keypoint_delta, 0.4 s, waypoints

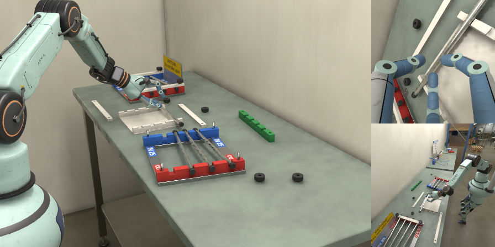R -123 544 1623, 73 62 31, -56 79 -25, 28, tips 0 -22 147, 19 11 147, -19 11 146. Base. Camera 623, -1 37 93, 100 4 0

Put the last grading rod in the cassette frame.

R517554511503495503498502501t500500500i501501501m500500500 B500500500
